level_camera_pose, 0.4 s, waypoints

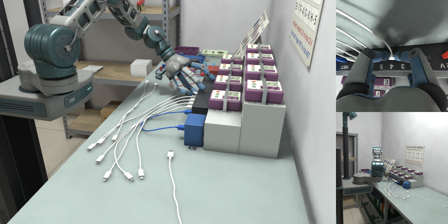R 104 422 1065, 61 72 -31, 77 -48 41, 84, tips 0 -21 156, 20 0 156, 0 83 157, -87 0 158. Base. Camera 1276, 0 44 90, 100 1 0
R526605516561572469577452541084t500500500i500500500m500500500r500500500 B500500500

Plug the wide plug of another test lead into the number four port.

R526605516562572469577452541068t500508497i488500494m500501500
